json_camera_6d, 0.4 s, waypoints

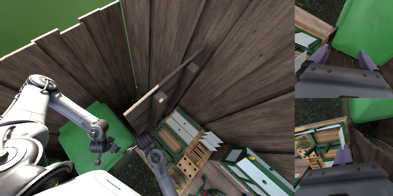R -15 278 709, 0 40 92, -69 -67 29, 3. L -226 304 723, 0 40 92, -88 -44 19, 94. Base. Camera 1019, 0 -40 -92
{"right": {"position": [-0.015, 0.278, 0.709], "rotation": [-0.727, 0.631, -0.272, -0.687, -0.666, 0.290], "gripper": 0.003}, "left": {"position": [-0.226, 0.304, 0.723], "rotation": [-0.478, 0.807, -0.348, -0.879, -0.438, 0.190], "gripper": 0.094}, "base": [0.000, 0.000, 0.000]}

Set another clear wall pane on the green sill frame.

{"right": {"position": [-0.015, 0.306, 0.775], "rotation": [-0.727, 0.630, -0.272, -0.686, -0.667, 0.291], "gripper": 0.000}, "left": {"position": [-0.226, 0.304, 0.723], "rotation": [-0.478, 0.807, -0.348, -0.879, -0.438, 0.190], "gripper": 0.094}, "base": [0.000, 0.000, 0.000]}
